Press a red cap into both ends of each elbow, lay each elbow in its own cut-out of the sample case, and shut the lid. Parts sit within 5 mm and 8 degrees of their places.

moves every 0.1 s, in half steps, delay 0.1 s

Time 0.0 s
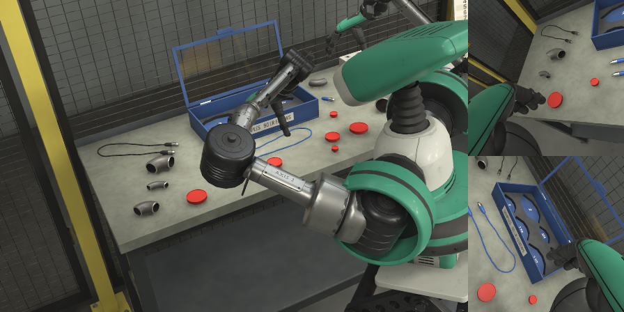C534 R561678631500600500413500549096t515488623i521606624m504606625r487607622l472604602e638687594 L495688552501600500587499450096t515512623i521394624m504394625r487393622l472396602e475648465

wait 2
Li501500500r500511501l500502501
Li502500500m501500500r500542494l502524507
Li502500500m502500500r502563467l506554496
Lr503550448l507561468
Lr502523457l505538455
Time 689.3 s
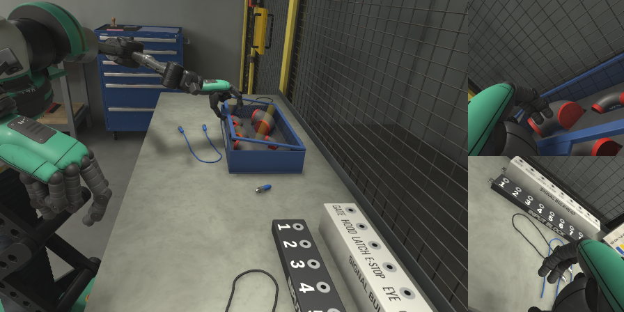C526 R451565338500600500600500500038t516520624i523574625m506573625r490540566l479539560e347527309 L501588504542588521422547460047t515484625i524422625m506422625r490460566l479461560e410553553

L494532500
L494530498
L494526500t500499500
L489508500500500504500t500499500
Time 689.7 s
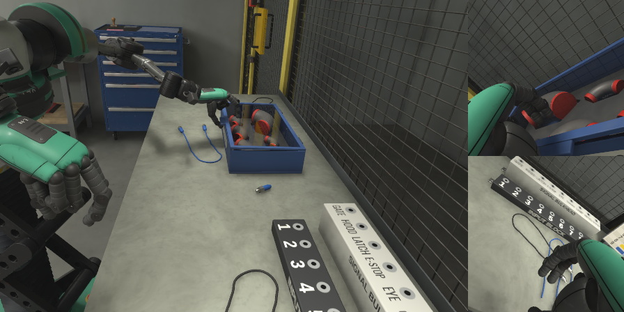C526 R451565338500600500600500500038t516520624i523574625m506573625r490540566l479539560e347527309 L500594504542588521421547460048t515485625i524422625m506422625r490460566l479461560e410555553

L487484499500500511500
L496448498497500523500t500501500
L508418501495498533500
L516400502496498537500
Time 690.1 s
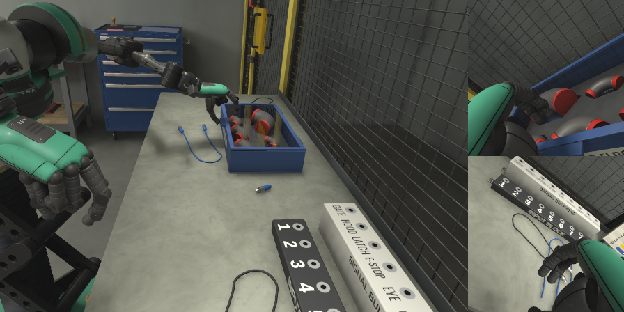C526 R451565338500600500600500500038t516520624i523574625m506573625r490540566l479539560e347527309 L498585504528594520416534459048t515485625i524422625m506422625r490460566l479461560e412552552

L519402501496500537500
L515422500496502531500
L510446497498502521500
L504472500500500511500
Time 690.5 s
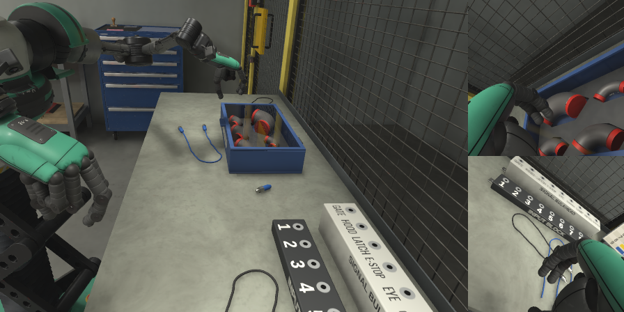C526 R451565338500600500600500500038t516520624i523574625m506573625r490540566l479539560e347527309 L501570504508598518410515459048t515485625i524422625m506421625r490460566l479461560e420552548

Le505492498
hold
hold
hold
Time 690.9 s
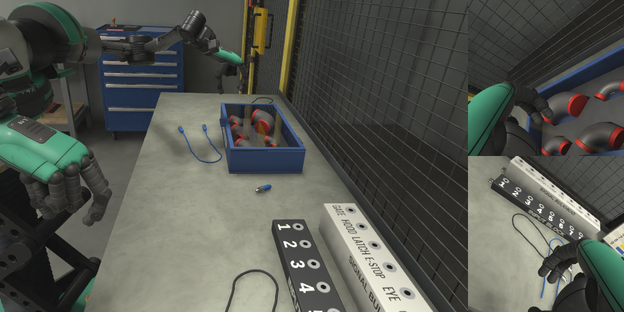C526 R451565338500600500600500500038t516520624i523574625m506573625r490540566l479539560e347527309 L501568504505598518410513459048t515485625i524422625m506421625r490460566l479461560e422550546

hold
L502500501
hold
hold
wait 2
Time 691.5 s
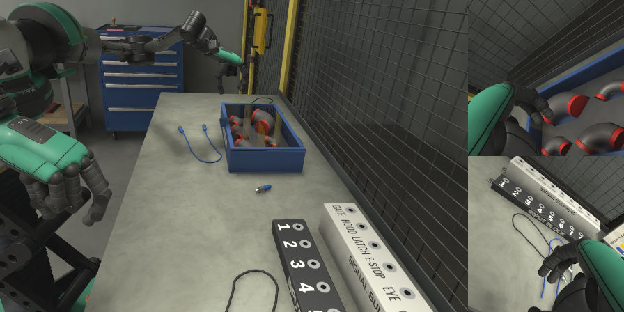C526 R451565338500600500600500500038t516520624i523574625m506573625r490540566l479539560e347527309 L501568504506598518410513459048t515485625i524422625m506421625r490460566l479461560e422550546

hold
hold
hold
hold
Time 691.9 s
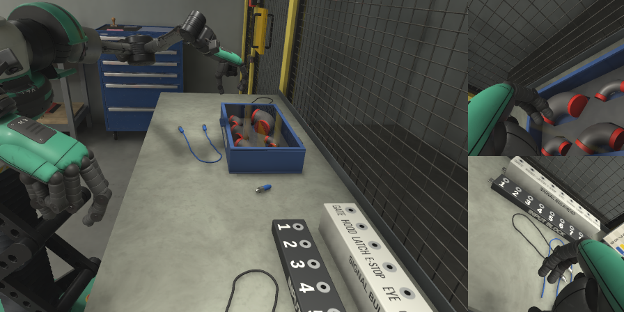C526 R451565338500600500600500500038t516520624i523574625m506573625r490540566l479539560e347527309 L501568504506598518410513459048t515485625i524422625m506421625r490460566l479461560e422550546

hold
hold
hold
hold
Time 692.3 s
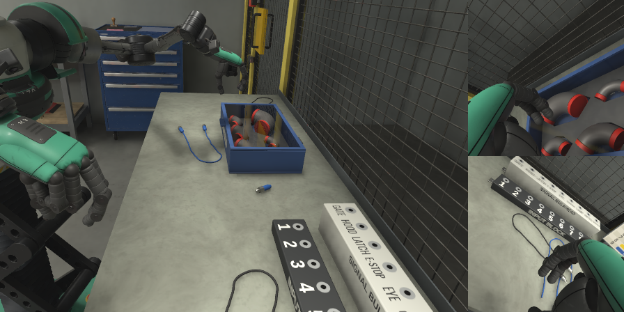C526 R451565338500600500600500500038t516520624i523574625m506573625r490540566l479539560e347527309 L501568504506598518410513459048t515485625i524422625m506421625r490460566l479461560e422550546

done
